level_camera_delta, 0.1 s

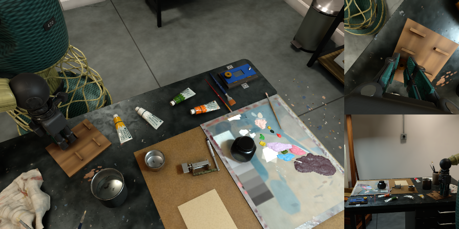R -328 698 380, 0 100 0, 80 0 -60, 22. Base. Camera 1430, 1 83 56, 100 -1 0

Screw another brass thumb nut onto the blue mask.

R500487500500500500491 B500500500
